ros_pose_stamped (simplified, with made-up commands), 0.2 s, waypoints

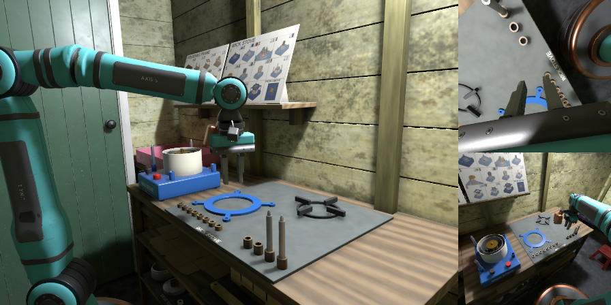R 468 -263 177, 0 2 -100, -94 34 0, 29. Camera 25 -885 391, 56 81 -18, 82 -58 -4
pose: {position: {x: 0.4676, y: -0.2626, z: 0.1773}, orientation: {x: -0.575, y: 0.818, z: 0.006, w: 0.007}}
gripper: {position: 0.0288}

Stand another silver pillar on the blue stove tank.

pose: {position: {x: 0.4667, y: -0.3342, z: 0.1711}, orientation: {x: -0.574, y: 0.819, z: 0.002, w: 0.003}}
